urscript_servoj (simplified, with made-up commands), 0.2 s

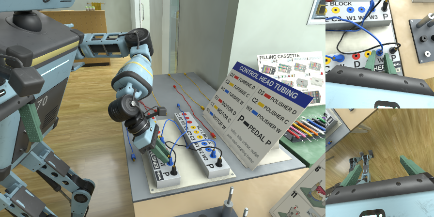R joints 160 85 -95 130 -61 115 -128, 299 -382 311, 0 0 -100, 0 -100 0, 110. L joints 124 -3 -115 97 56 -73 109, 515 -76 70, 60 -2 -80, -4 -100 0, 23. Torso joints 406. Base. Camera 545 -605 525, -7 88 -47, 100 8 1
right: servoj([2.7852, 1.4768, -1.6659, 2.2736, -1.0649, 2.0018, -2.2338])
right: rq_move(0)
left: servoj([2.1629, -0.0492, -1.9991, 1.6866, 0.9808, -1.2676, 1.9092])
left: rq_move(201)
set_torso([0.406])
set_base([0.000, 0.000, 0.0000])

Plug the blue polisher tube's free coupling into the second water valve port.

right: servoj([2.7796, 1.4780, -1.6705, 2.2770, -1.0701, 1.9969, -2.2344])
left: servoj([2.2378, 0.0128, -1.9375, 1.7668, 1.1008, -1.2573, 1.8179])
set_torso([0.408])
set_base([0.000, 0.000, 0.0001])
